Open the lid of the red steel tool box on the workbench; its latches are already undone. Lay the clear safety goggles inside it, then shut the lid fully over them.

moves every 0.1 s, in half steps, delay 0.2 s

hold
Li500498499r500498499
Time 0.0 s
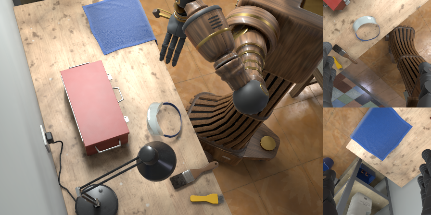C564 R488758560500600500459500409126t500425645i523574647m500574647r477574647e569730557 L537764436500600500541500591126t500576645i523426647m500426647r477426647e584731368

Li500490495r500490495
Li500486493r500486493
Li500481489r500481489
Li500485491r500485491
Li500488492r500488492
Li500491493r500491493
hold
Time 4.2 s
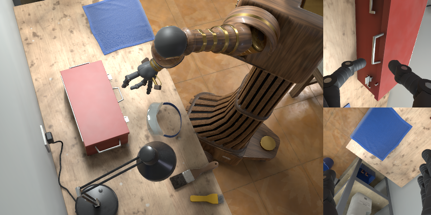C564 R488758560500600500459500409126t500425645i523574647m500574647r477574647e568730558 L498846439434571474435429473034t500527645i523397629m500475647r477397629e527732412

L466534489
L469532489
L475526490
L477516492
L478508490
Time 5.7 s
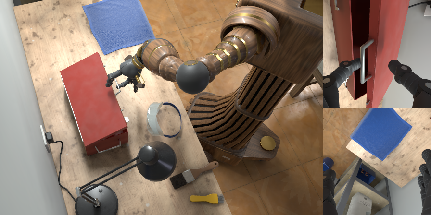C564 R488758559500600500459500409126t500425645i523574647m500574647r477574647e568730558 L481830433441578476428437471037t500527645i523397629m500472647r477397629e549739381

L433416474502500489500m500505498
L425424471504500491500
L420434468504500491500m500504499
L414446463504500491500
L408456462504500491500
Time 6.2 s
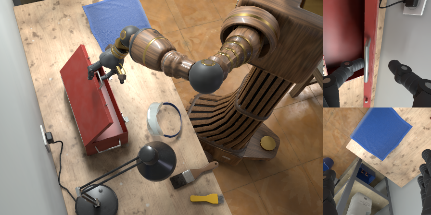C564 R488759560500600500459500409126t500425645i523574647m500574647r477574647e568730558 L463808426449584479422445468034t500527645i523397629m500475646r477397629e552724387

L408470462504500491500
L414482466503500492500
L428490471504500493500m500501500
L442494475503500495500m500499501
L459498482m500498501
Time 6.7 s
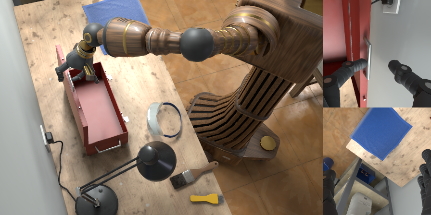C564 R488759560500600500459500409126t500425645i523574647m500574647r477574647e568730558 L440799416457589482418454467032t500527645i523397629m500477646r477397629e540717406

L473500489501500498500m500498501
L489500495
Lm500499500
hold
hold
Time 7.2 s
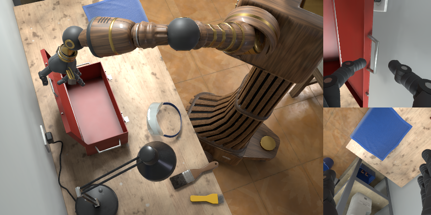C564 R488759560500600500459500409126t500425645i523574647m500574647r477574647e568730558 L431799413460590484417457466034t500527645i523397629m500475647r477397629e535720411

hold
hold
L501500498
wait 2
L509482504t500501500m500498500
L522470507498502499500t500510500m500490500
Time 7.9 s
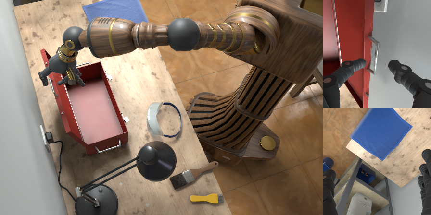C564 R488759560500600500459500409126t500425645i523574647m500574647r477574647e568730558 L431799413460590484417456466034t500527645i523397629m500475647r477397629e535720411

L545478516496504495500t500514500m500486500
L569498523495504489500m500489500
L583518527495506487500
L589532529495506487500
L590540527495506487500
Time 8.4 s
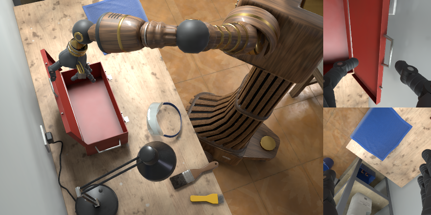C564 R488758560500600500459500409126t500425645i523574647m500574647r477574647e568730558 L445797418465592482413461470060t500539645i523397629m500462647r477397629e543715405

L589542526495504487500
L589544526495504487500
L590544524495506487500
L588546523495506487500
L588548520493504488500
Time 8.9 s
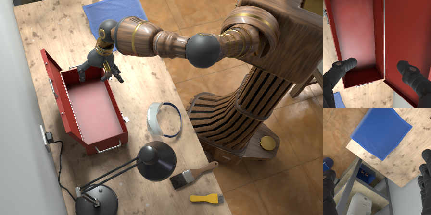C564 R488759560500600500459500409126t500425645i523574647m500574647r477574647e568730558 L470809425474594478408470477061t500541645i523397629m500461647r477397629e550718394

L588550520492506487500
L586552519493506486500
L585554517493506486500
L584556515492506487500
L583558513490506486500
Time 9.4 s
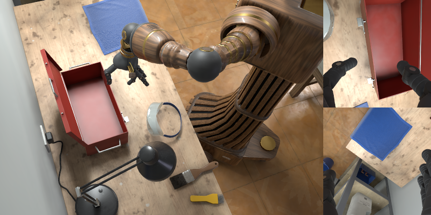C564 R488759560500600500459500409126t500425645i523574647m500574647r477574647e568730558 L494823430484595473403479484062t500541645i523397629m500461647r477397629e550725388

L583560510488506485500
L579564508488508485500
L573564506488508485500
L560560500488508485500
L547554495488508485500
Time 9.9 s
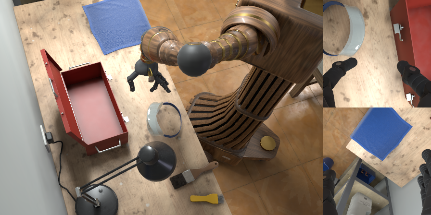C564 R488758560500600500459500409126t500425645i523574647m500574647r477574647e568730558 L516840432494593464401490492062t500541645i523397629m500461647r477397629e541724398

L531540494491506489500
L517526492494504491500
L508512496497504493500
L502504497
L501500498500500500500
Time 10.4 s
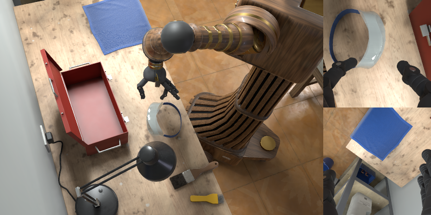C564 R488759560500600500459500409126t500425645i523574647m500574647r477574647e568730558 L523850431501590456400500498062t500541645i523397629m500461647r477397629e532724412

L500498500
L498500499
L500514490502500501500
L502532479506500502500
L502542472512500501500
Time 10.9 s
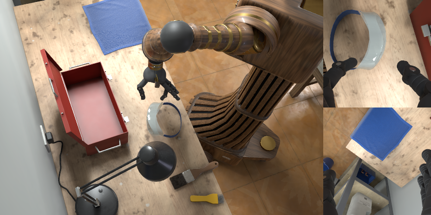C564 R488759560500600500459500409126t500425645i523574647m500574647r477574647e568730558 L523851430501590457400500499062t500541645i523397629m500461647r477397629e532726410

L501544467513500499500
L502546468512500501500
L502548468
L503550471502500501500
L501542477
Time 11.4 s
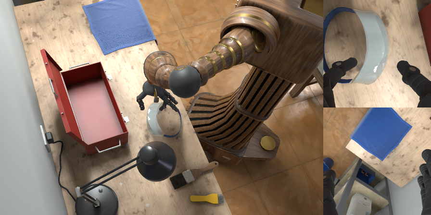C564 R488758559500600500459500409126t500425645i523574647m500574647r477574647e568730558 L523864421501594466400500498062t500541645i523397629m500461647r477397629e541748384

L500530483
L500516490
hold
hold
hold
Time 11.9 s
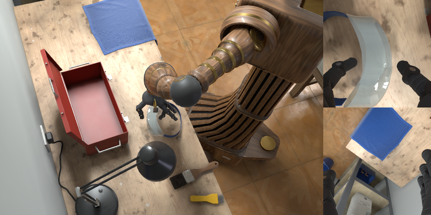C564 R488759560500600500459500409126t500425645i523574647m500574647r477574647e568730558 L523871417500594466400500498062t500541645i523397629m500461647r477397629e542753383

hold
hold
hold
L500498500
hold
hold
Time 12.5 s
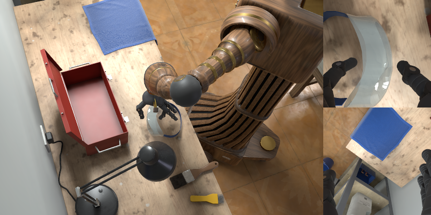C564 R488759560500600500459500409126t500425645i523574647m500574647r477574647e568730558 L523871418500594466400500498062t500541645i523397629m500461647r477397629e542752383

hold
Lt500495500m500505500
hold
Lt500495500m500505500
Lt500495500m500505500
Lt500495500m500505500
Lt500495500m500505500
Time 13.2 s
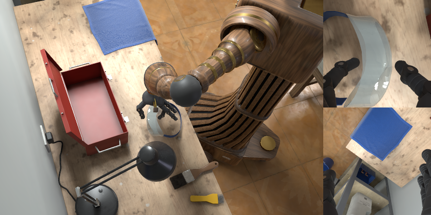C564 R488759560500600500459500409126t500425645i523574647m500574647r477574647e568730558 L523871418500594466400500498052t500536645i523397629m500466647r477397629e542752383

Lt500495500m500505500
Lt500495500m500506500
Lt500495500m500506500
Lt500499500m500501500
Lt500496499i500501501m500506498r500501501
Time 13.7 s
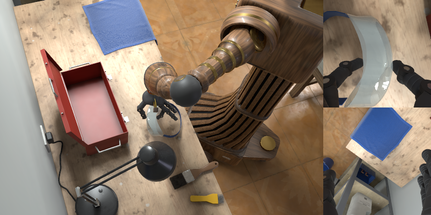C564 R488759560500600500459500409126t500425645i523574647m500574647r477574647e568730558 L523871418500594466400500498039t500530645i523397629m500473647r477397629e542752383

Lt500492498i500506505m500512496r500506505
Lt500490497m500516495
Li500506505r500506505
L501492506t500490498i500506505m500515496r500506505
L500478514i500506505r500506505
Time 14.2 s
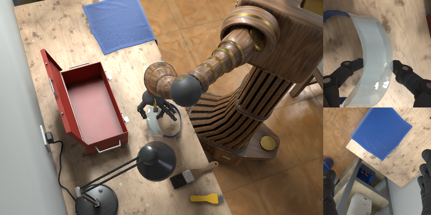C564 R488759560500600500459500409126t500425645i523574647m500574647r477574647e568730558 L523871418500594466400500498036t500528645i523402633m500475646r477402633e542752383

L497458522499504497500i500507505r500507505
L489436527499516494500
L478420526497526493500
L463412523498530492500i500503502r500503502
L449410519497534491500
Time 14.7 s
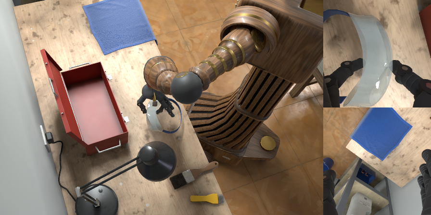C564 R488759560500600500459500409126t500425645i523574647m500574647r477574647e568730558 L521860423500594465400502506036t500528645i523411640m500474647r477411640e543746384

L435416514497538491500
L423426511497542493500
L413438507501546496500
L408454501503552499500
L402468494504554501500
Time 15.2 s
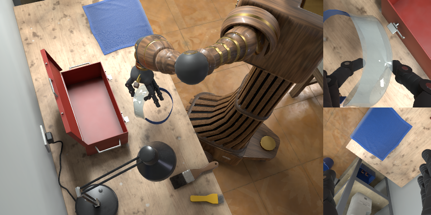C564 R488759560500600500459500409126t500425645i523574647m500574647r477574647e568730558 L504838427494593464409510541036t500528645i523413641m500474647r477413641e543727394

L399482489505556503500
L398496487507556504500
L404506486508554506500
L415512486507546507500
L435514490506536506500
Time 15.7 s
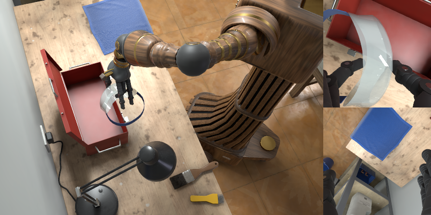C564 R488758560500600500459500409126t500425645i523574647m500574647r477574647e568730558 L477833425477594476440506580036t500528645i523413642m500474647r477413642e542727394

L457510493504524505500
L473504497502514504500
L491502499
hold
hold
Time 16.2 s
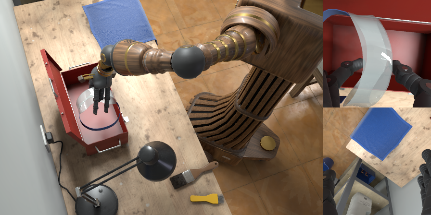C564 R488759560500600500459500409126t500425645i523574647m500574647r477574647e568730558 L463835423469594487462500593036t500528645i523413642m500474647r477413642e540729395

hold
L500512500
L498526499
L499534497500498500500
L500538500
